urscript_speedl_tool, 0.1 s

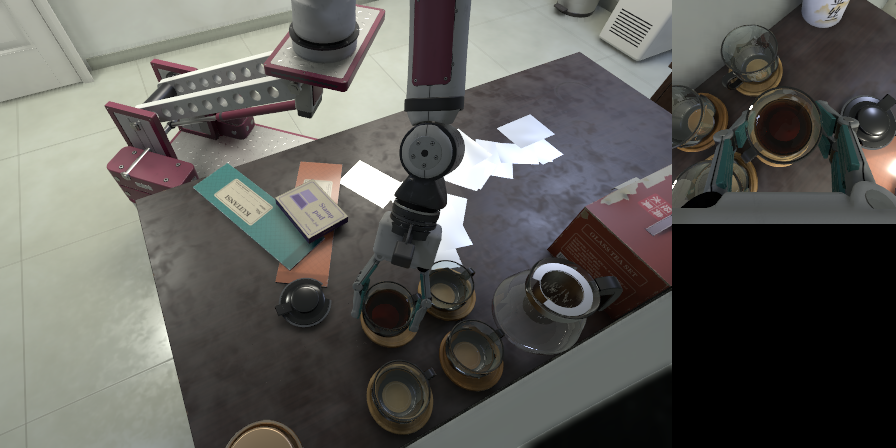R 78 552 220, -19 81 -56, -94 1 33, 74. Camera 608, 0 82 57, 100 0 0

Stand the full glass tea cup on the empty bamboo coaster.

speedl(in_tool([-0.032, -0.008, 0.032, 0.00, 0.00, 0.00]), a=5)
rq_move(119)
